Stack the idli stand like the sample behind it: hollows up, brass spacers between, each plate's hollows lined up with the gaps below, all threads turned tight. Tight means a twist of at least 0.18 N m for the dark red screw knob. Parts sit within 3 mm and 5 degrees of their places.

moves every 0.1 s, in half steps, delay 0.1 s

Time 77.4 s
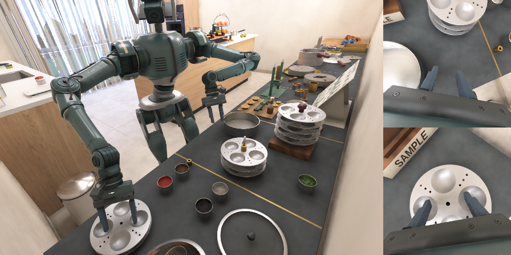C531 R431635338511588454403499475076e382549412 L521616457514588455405499469042e574561525

R500500500500500500460
R500500500500500500460
R500500500500500500460
R500502500500500500460
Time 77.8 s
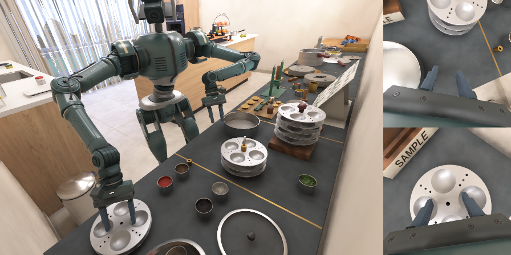C531 R431635338511588454403499475062e382549412 L521616457514588455405499469042e574561525

R498506501500500500460
R498508501500500500490
R498508501502500499490
R498508501502500501490
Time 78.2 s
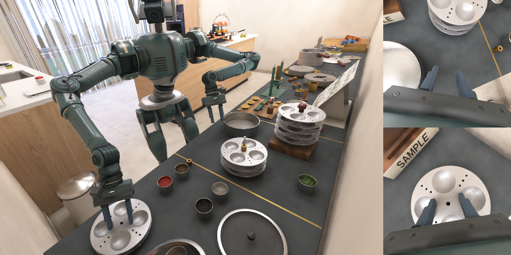C531 R431634338511588453403499475052e382549412 L521616457514588455405499469042e574561525

hold
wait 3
R498498501
R498486501
R500462500
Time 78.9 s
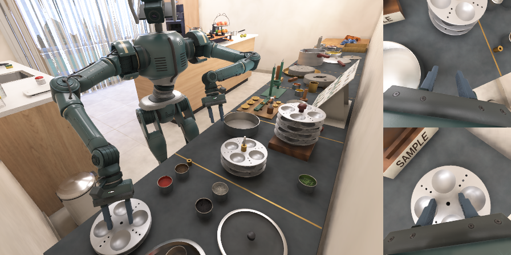C531 R431634338511588454403499475052e382549412 L521616457514588455405499469042e574561525

R502440499499498498500
R502422499499490498500e475466508
R506416505500482500500
R524426518500476500500
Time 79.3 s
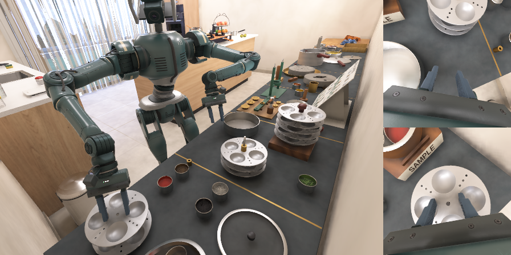C531 R431620338514588455405499470052e378544414 L521616457514588455405499469042e574561525

R546444534500472500500
R565466549500470500500
R577482560500470500500
R582488565500470500500
